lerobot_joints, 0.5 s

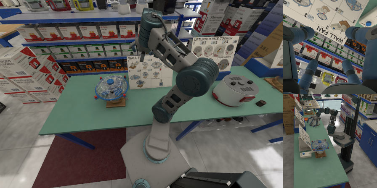R joints 43 -62 -20 97 50 60 -90, 534 -165 1247, 60 -21 -77, 52 84 18, 85, tips 0 -52 158, 52 0 157, 0 52 158, -51 0 158. Torso joints 585. Base. Head -28 51. Camera 7 127 1551, 56 -30 -78, -47 -88 0
{"j1.pos": 43.4, "j2.pos": -61.5, "j3.pos": -20.2, "j4.pos": 97.1, "j5.pos": 50.3, "j6.pos": 59.8, "j7.pos": -89.6, "grip.pos": 53, "thumb_x.pos": 0.0, "thumb_y.pos": -51.9, "thumb_z.pos": 157.6, "index_x.pos": 52.1, "index_y.pos": 0.0, "index_z.pos": 157.5, "middle_x.pos": 0.0, "middle_y.pos": 52.1, "middle_z.pos": 157.7, "ring_x.pos": -51.4, "ring_y.pos": 0.0, "ring_z.pos": 157.8, "t1.pos": 584.6, "forward.pos": 0.0, "left.pos": 0.0, "turn_left.pos": 0.0, "pan.pos": -28.1, "tilt.pos": 50.9}

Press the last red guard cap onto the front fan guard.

{"j1.pos": 42.8, "j2.pos": -61.2, "j3.pos": -20.4, "j4.pos": 96.8, "j5.pos": 51.7, "j6.pos": 59.8, "j7.pos": -90.8, "grip.pos": 53, "thumb_x.pos": 0.0, "thumb_y.pos": -51.7, "thumb_z.pos": 157.6, "index_x.pos": 52.1, "index_y.pos": 0.0, "index_z.pos": 157.4, "middle_x.pos": 0.0, "middle_y.pos": 52.2, "middle_z.pos": 157.7, "ring_x.pos": -51.5, "ring_y.pos": 0.0, "ring_z.pos": 157.7, "t1.pos": 584.6, "forward.pos": 0.2, "left.pos": 0.0, "turn_left.pos": 0.0, "pan.pos": -27.9, "tilt.pos": 50.9}
